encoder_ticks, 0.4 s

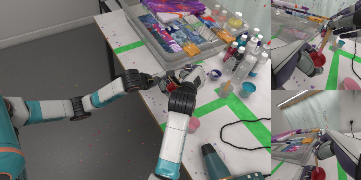R joints 84 13 -50 75 51 -47 68, 751 108 995, 16 82 -54, 98 -5 21, 0, tips 15 43 121, 21 60 122, 3 51 123, -12 51 120, -27 53 107. L joints 54 12 -20 101 6 -83 83, 728 116 869, 52 -52 -67, -70 -71 1, 50, tips 15 -15 122, 21 -81 123, 4 -79 123, -12 -75 120, -28 -76 107. Torso joints 219. Camera 350 -301 1591, 25 54 -80, 90 -43 -1
3002,2195,1484,2905,2627,1518,2819,0,15,43,121,21,60,122,3,51,123,-12,51,120,-27,53,107,2661,2187,1825,3193,2112,1108,2995,50,15,-15,122,21,-81,123,4,-79,123,-12,-75,120,-28,-76,107,219

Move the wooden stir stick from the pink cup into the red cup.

2962,2192,1470,2895,2609,1551,2791,1,13,52,117,21,57,122,4,43,119,-12,51,120,-27,53,107,2662,2187,1826,3192,2111,1107,2995,35,16,-26,120,21,-76,123,4,-72,122,-12,-75,120,-28,-76,107,219
